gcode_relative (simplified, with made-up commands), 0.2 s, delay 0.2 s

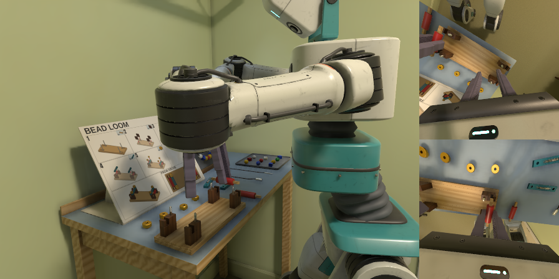R 330 9 92, -20 6 -98, -30 -96 0, 19. L 380 181 122, 0 0 -100, -38 93 0, 43. Base. Camera 165 774 358, 26 -95 -18, -97 -26 -4

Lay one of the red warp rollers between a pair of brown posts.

T1 G91 G1 X0.0 Y0.2 Z-2.7 A0.0 B0.0 C0.0 S0.0
